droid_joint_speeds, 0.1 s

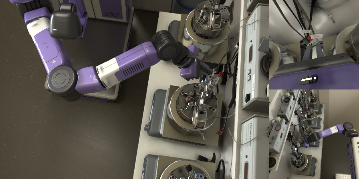R joints -29 95 -78 94 -110 64 37, 473 696 153, 0 70 -71, 100 0 0, 17. Torso joints 310. Camera 895 498 1145, -31 -6 -95, -16 99 -1

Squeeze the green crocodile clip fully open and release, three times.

[-0.04, 0.04, 0.00, 0.12, -0.04, 0.07, 0.18, 0.85, 0.000]
